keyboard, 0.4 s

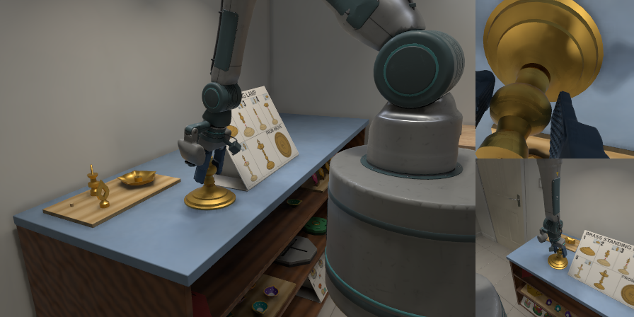R -115 362 998, -29 93 22, -59 1 -81, 57. Base. Camera 439, -1 30 95, 100 3 0

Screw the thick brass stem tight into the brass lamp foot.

> d8 f1 s5 k8 q12 l14
